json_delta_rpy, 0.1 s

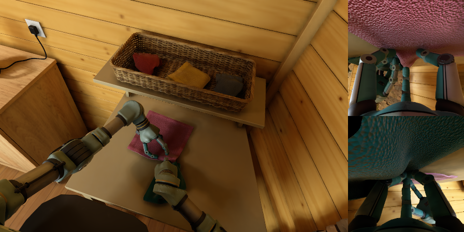R 496 -84 17, 62 19 -76, 13 93 35, 0, tips 0 -4 147, 5 4 146, -5 5 148. L 550 -48 26, -22 -63 -74, 94 5 -33, 50, tips 0 33 147, 28 -17 147, -29 -16 147. Base. Camera 118 -174 874, 60 13 -79, 29 -95 7

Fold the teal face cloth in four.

{"right": {"grip": 0.41}, "left": {"position": {"x": 0.5, "y": 1.9, "z": 0.0}, "grip": 0.38}}
